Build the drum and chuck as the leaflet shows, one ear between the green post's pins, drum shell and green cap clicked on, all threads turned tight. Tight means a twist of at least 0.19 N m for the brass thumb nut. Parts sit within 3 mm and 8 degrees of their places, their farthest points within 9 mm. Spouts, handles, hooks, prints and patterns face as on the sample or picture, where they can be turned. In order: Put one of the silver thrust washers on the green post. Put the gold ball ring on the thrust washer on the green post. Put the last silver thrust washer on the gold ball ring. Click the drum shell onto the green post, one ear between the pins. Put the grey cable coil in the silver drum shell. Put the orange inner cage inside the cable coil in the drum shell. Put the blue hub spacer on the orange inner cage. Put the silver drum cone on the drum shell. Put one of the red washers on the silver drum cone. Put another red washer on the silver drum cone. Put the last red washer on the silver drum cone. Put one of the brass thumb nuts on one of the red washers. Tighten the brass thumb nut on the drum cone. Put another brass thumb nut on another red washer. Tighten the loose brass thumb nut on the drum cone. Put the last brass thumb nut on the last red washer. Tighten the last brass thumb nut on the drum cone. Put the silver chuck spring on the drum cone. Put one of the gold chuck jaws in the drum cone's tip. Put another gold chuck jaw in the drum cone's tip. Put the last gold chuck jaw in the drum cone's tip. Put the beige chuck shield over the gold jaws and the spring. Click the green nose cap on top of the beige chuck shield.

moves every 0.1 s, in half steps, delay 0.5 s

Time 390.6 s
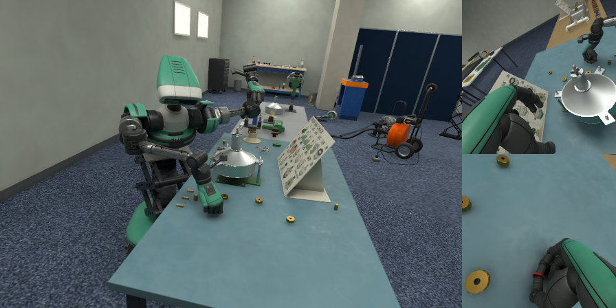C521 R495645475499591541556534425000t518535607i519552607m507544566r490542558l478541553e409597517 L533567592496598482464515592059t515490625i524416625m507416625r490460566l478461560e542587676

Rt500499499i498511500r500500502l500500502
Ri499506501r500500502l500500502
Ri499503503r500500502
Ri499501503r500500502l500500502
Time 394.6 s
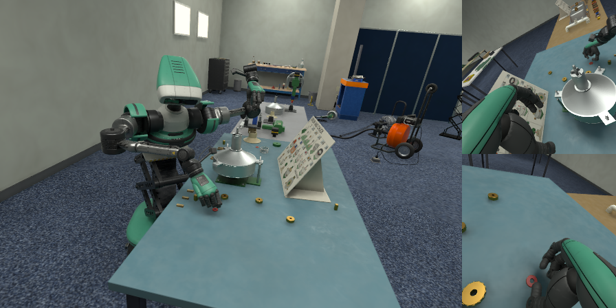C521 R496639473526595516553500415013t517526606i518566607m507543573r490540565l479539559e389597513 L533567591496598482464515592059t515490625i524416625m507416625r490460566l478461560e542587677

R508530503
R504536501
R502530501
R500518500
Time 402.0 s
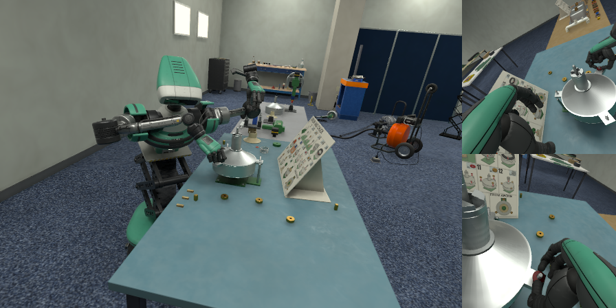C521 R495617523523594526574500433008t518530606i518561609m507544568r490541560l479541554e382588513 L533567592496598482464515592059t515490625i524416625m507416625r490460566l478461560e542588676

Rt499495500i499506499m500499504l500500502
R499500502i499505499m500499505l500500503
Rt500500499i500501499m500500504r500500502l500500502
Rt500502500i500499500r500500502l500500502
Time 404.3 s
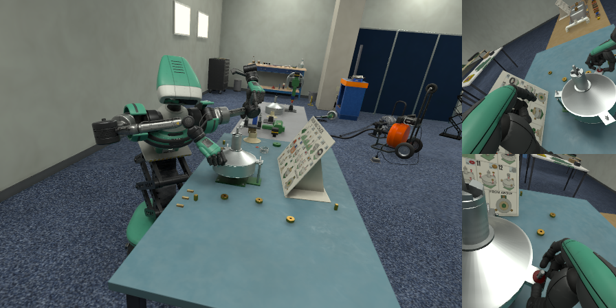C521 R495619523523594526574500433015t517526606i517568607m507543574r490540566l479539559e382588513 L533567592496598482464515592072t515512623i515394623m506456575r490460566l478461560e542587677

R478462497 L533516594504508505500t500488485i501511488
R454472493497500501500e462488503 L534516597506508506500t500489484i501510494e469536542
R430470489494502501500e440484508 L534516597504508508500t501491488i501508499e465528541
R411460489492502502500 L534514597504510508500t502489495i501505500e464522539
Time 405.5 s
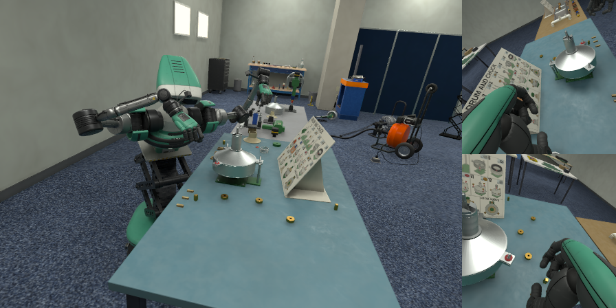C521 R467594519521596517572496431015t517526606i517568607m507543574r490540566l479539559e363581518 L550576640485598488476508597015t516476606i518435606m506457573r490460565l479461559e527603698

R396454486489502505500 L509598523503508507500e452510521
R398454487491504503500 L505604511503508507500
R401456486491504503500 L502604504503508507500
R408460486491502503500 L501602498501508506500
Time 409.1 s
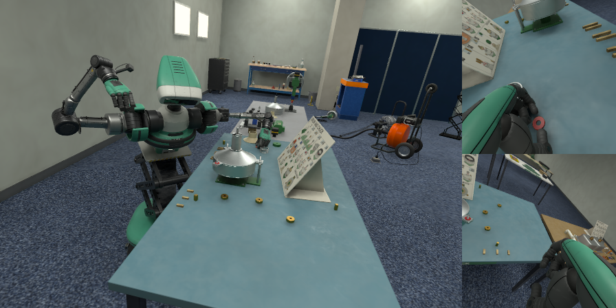C521 R406567510518598496569485429015t517526606i517568607m507543574r490540566l479539559e328589539 L557647660469595498494500600015t518474606i517431607m506457574r490460566l479461560e496610715

Lt499501500i500501500
Lt500498499i501503499m500500498r500500498l500500498
Li501503498m500500497r500500497
Lt500496498i500504498m500500497l500500497
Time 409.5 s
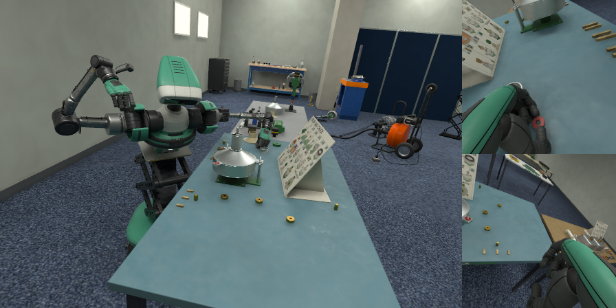C521 R406567510518598496569485429015t517526606i517568607m507543574r490540566l479539559e328589539 L557647660469595498494500600007t518470606i518438608m506457574r490460566l479461560e496610715

Li500505498m500500497r500500497
Lm500500497r500500497l501500498
Lm500500497r500500497l501499498
L500500500
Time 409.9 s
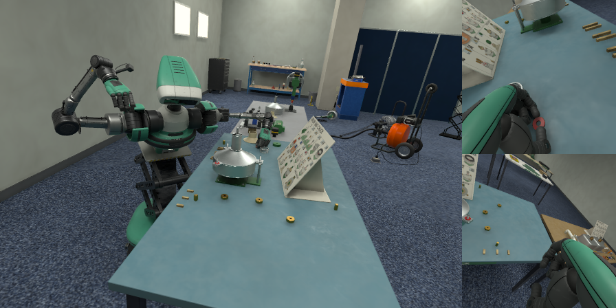C521 R406567510518598496569485429015t517526606i517568607m507543574r490540566l479539559e328589539 L557647660469595498494500600007t518470606i518439608m506457573r490460565l479461559e496610715

L500496500m500500497r500499497l500500498
L498486499t500498499l500500498
L498478496t500499499i501504498m500499499
L497466479r500499500l500499500
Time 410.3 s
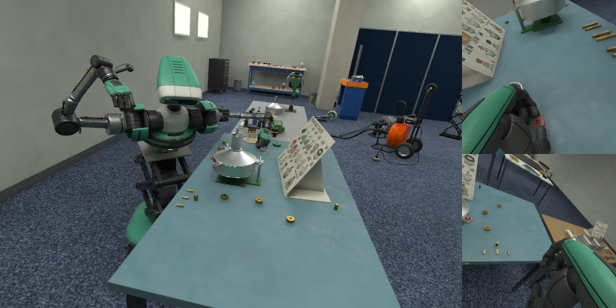C521 R406567510518598496569485429015t517526606i517568607m507543574r490540566l479539559e328589539 L557647660469595498494500600007t518469606i518438608m506457569r490460562l479460556e496610715

L496452449500502500500m500500501r500499501l500500501
L494448423500504500500m500500502
L493454406500506500500e546492485
L491460398500506500500e556496477
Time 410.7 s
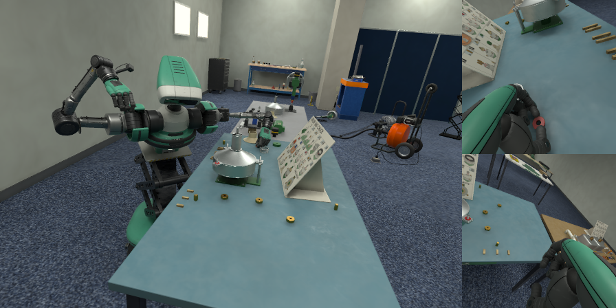C521 R406567510518598496569485429015t517526606i517568607m507543574r490540566l479539559e328589539 L557645660469595498494500600007t518469606i518438608m506457566r490459559l479460554e496610715

L491464395500506500500
L492468393500508500500
L492468393498508499500
L491468395498506499500
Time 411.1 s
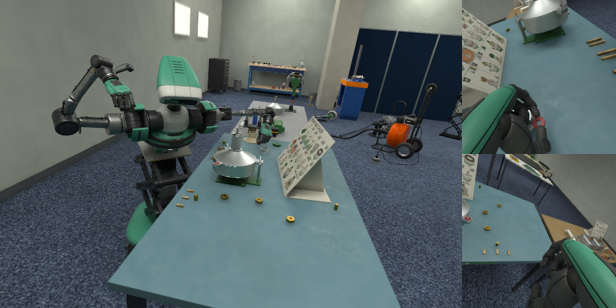C521 R406567510518598496569485429015t517526606i517568607m507543574r490540566l479539559e328589539 L556635647469595499496500600007t518469607i518438608m506456567r490459559l478460554e501608714

L491466395498506499500
L491468395499508502500t499498499
L492468393499508502500i500504498m500500499
L492468393498506499500t500497498i501505498m500500498r499500499l500500499
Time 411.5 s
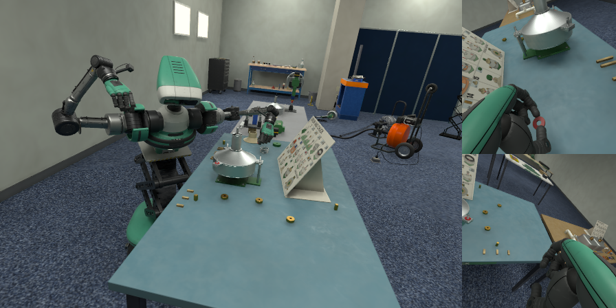C521 R406567510518598496569485429015t517526606i517568607m507543574r490540566l479539559e328589538 L554627624469595501502499600007t518469607i518438608m506456568r490459560l478460554e514605708

L494466395498506499500r499499499l500499499
L493468396498506499500i501505498m500500498r500499498
L491468395498508499500l500499499
L491468395498508499500e539472403
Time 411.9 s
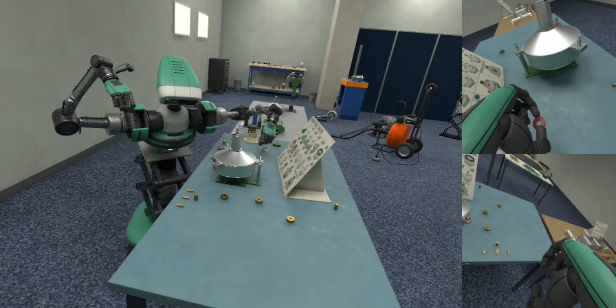C521 R406567510518598496569485429015t517526606i517568607m507543574r490540566l479539559e328589538 L552620602469595503508500600007t518469607i518438608m506456568r490459560l478460554e529600696

L492466393498506499500e527468402
L494466395498506499500
L493472396500506500500
L494478402498504499500
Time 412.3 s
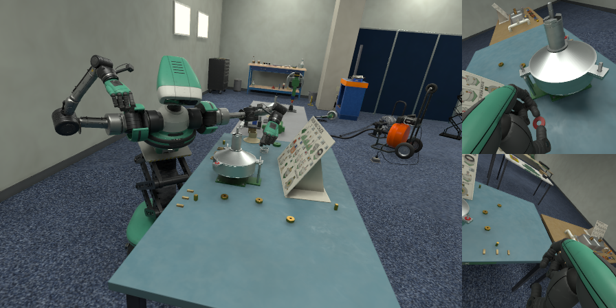C521 R406567510518598496569485429015t517526606i517568607m507543574r490540566l479539559e328589538 L550613578469595504513500599007t518469607i518438608m506456566r490458558l478459553e542596678

L494486416498502499500
L495498439
L498510467
L501514488
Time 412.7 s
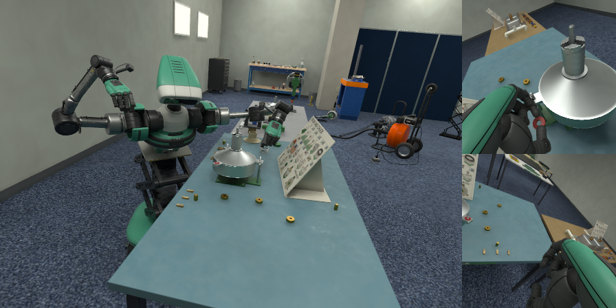C521 R406567511518598496569485429015t517526606i517568607m507543574r490540566l479539559e328588539 L548606555470595506519500598007t518469607i518438608m506456565r490458558l478459552e548590655

L503508499t499499499i500503499r500500501l501501501
Lm500500501
Lm500500502r500501502l501501502
hold
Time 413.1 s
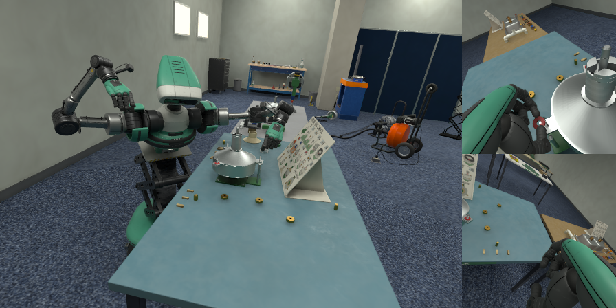C521 R406568510518598496569485429015t517526606i517568607m507543574r490540566l479539559e328588539 L546604540470595507521500598007t518469607i518438608m506456565r490458558l478459552e548587637

L496500499
L492504497501500506500
L490510493
L490520493501500506500e500498500
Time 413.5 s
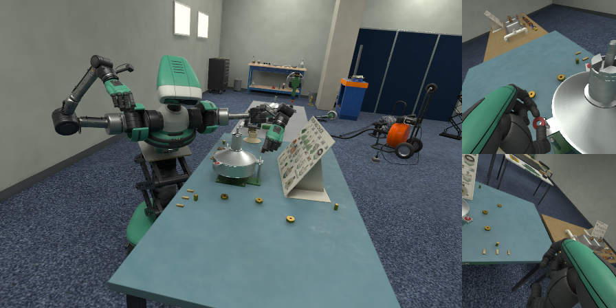C521 R406567510518598496569485429015t517526606i517568607m507543574r490540566l479539559e328588539 L546606538470595506520500598007t518469607i518438608m506456566r490458559l479459553e548588636

L492522497e502504501
L498516499e502508501
L500508500e501502498
hold
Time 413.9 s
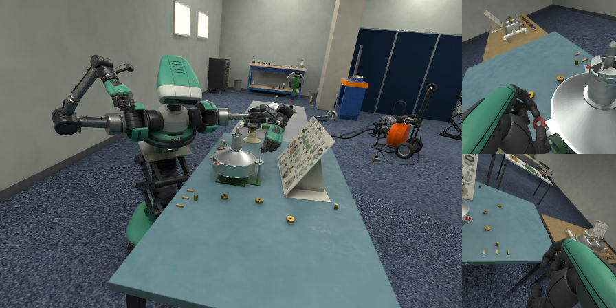C521 R406567510518598496569485429015t517526606i517568607m507543574r490540566l479539559e328588539 L545607538468594506520500598007t518469607i518438608m506456567r490459560l479460554e548588636

L499500502
hold
hold
L500502500
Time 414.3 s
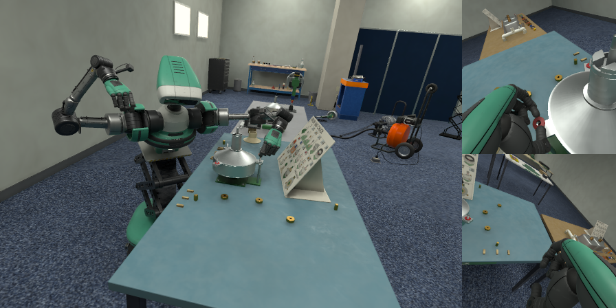C521 R406567510518598496569485429015t517526606i517568607m507543574r490540566l479539559e328589539 L544611537466594507520500598007t518469607i518438608m506456567r490459560l479460554e548589636

L500506500
L500510500
L500510500
L500508500
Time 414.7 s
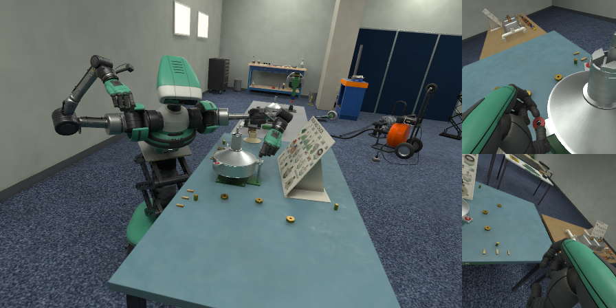C521 R406567510518598496569485429015t517526606i517568607m507543574r490540566l479539559e328589539 L544611537466594507520500598007t518469607i518438608m506456567r490459560l479460554e548589636

L499506502
hold
hold
hold
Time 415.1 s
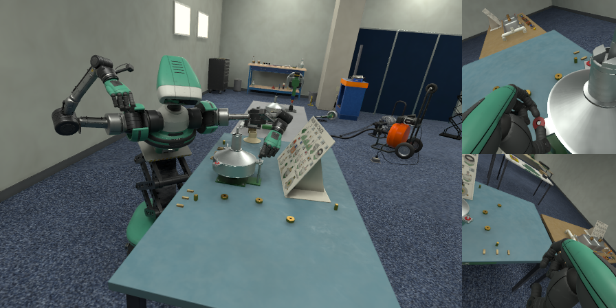C521 R406567510518598496569485429015t517526606i517568607m507543574r490540566l479539559e328589539 L544612537466594507520500598007t518469607i518438608m506456567r490459560l479460554e549590636

L500508500
L500518500m500500501
L502520501i500501500
L502516501t500501500i500499500m500500499
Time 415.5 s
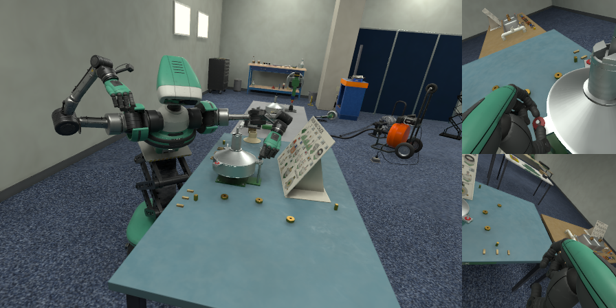C521 R406567510518598496569485429015t517526606i517568607m507543574r490540566l479539559e328589539 L544614537466594507520500598007t518469607i518438608m506456567r490459560l479460554e549590637

L500508500t500502500i500498500m500500499
Lt500503501i500498500
L499500502t499505501i499494500m500500503r500500502l500500502
Lt499503500i499495499m500500505r500502503
Lm500500506r500502503l500500503
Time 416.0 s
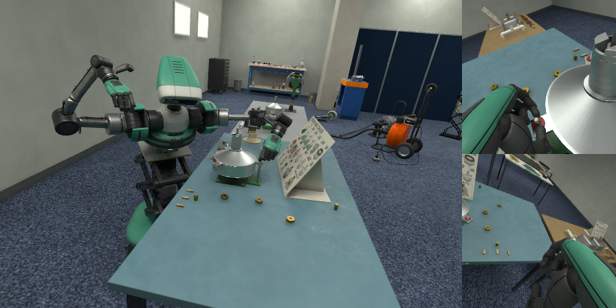C521 R406567510518598496569485429015t517526606i517568607m507543574r490540566l479539559e328589539 L544616537466594507520500598007t518469607i518438608m506456567r490459560l479460554e549591637

Lt500501499r500501503
Ll500500502
Lm500500501r500500502
Lm500500501r500500502l500501501
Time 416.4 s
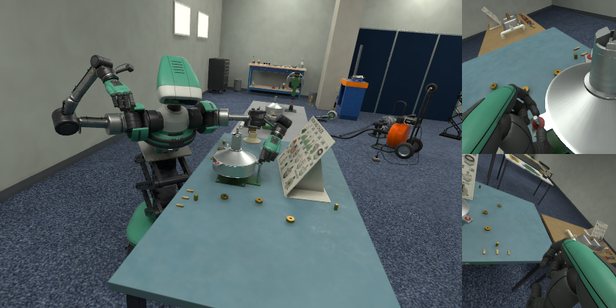C521 R406567510518598496569485429015t517526606i517568607m507543574r490540566l479539559e328589539 L544618537466594507520500598011t518472607i518435608m506456567r490459560l479460555e549592637

hold
hold
L500480500l500500501
L500458500
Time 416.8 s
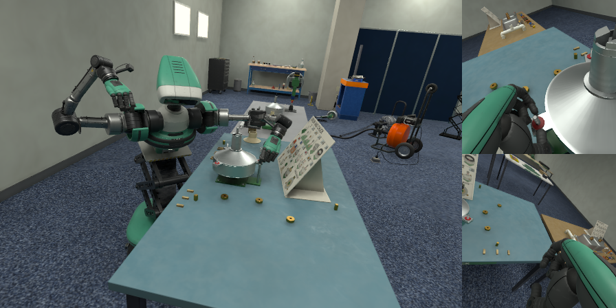C521 R406567510518598496569485429015t517526606i517568607m507543574r490540566l479539559e328589539 L544618537466594507520500598015t517474606i517431608m506456573r490460564l479460558e549592637

L500440500
L500436500
L498458499
hold
L500498500
hold
